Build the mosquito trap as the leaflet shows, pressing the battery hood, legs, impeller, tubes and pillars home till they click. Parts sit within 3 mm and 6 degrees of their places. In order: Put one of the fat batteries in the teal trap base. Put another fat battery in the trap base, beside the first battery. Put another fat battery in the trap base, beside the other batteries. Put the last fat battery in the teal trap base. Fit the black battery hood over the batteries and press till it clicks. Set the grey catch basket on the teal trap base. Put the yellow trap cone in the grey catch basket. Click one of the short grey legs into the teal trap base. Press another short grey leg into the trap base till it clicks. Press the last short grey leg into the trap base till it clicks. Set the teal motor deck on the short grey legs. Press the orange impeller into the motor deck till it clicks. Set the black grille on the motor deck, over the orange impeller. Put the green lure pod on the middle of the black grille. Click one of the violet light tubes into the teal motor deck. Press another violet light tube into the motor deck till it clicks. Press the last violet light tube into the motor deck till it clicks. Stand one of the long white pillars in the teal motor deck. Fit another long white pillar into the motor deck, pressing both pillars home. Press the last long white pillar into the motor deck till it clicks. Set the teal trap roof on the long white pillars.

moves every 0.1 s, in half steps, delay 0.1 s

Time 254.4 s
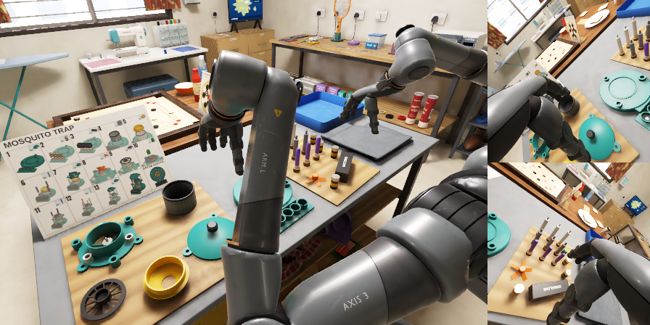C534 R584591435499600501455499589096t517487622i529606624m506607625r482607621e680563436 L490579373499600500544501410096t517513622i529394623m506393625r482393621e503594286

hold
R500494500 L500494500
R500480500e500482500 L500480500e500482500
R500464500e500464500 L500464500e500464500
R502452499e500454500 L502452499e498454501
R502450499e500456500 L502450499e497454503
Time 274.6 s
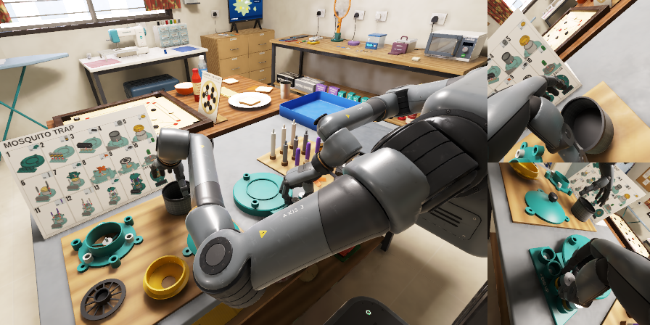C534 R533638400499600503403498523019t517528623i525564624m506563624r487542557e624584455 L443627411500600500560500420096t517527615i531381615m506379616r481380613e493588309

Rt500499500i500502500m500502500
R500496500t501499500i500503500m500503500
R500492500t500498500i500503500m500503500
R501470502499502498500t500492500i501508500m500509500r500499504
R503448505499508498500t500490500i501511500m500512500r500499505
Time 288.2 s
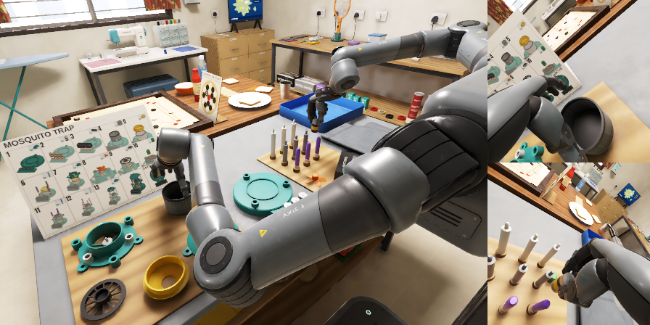C534 R561609480499600501466499594018t517528623i525563625m506562625r487541558e659542462 L443627412500600500560500420096t517527615i531381615m506379616r481380613e493588310

R426476429500492500500
R431484424500492500500
R433490420500492500500
R438494416500492500500
R440496412500492500500
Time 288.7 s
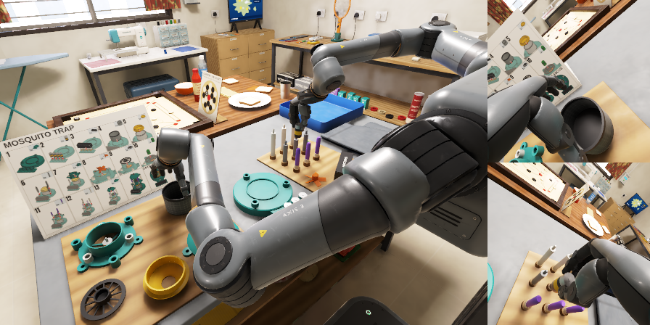C534 R540604457500600501458499591018t517528623i525563624m506562625r486542556e634541464 L443627412500600500560500420096t517527615i531381615m506379616r481380613e493588309

R445500409500492500500
R451504406500492500500
R457508405501492502500
R463512404501492502500
R468516401500492500500
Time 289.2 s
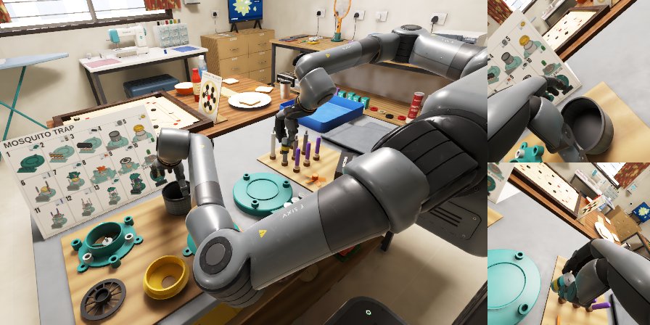C534 R528606434499600501452498588018t517528623i525563624m506562625r486542556e617543459 L443627412500600500560500420096t517527615i531381615m506379616r481380613e493588309

R473520401500492500500
R477526401498492501500
R483532402498492501500
R488538404500492500500
R493544408500492500500
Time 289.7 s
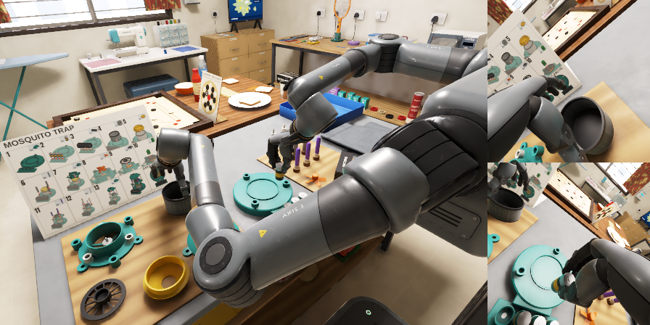C534 R521614404500600501445499584018t517528623i525563624m506562625r486542556e595547447 L443627412500600500560500420096t517527615i531381615m506379616r481380613e493588310

R498558417500492500500
R498566430501492502500
R499564457499494503500
R501552481498496501500
R503528496e498518496
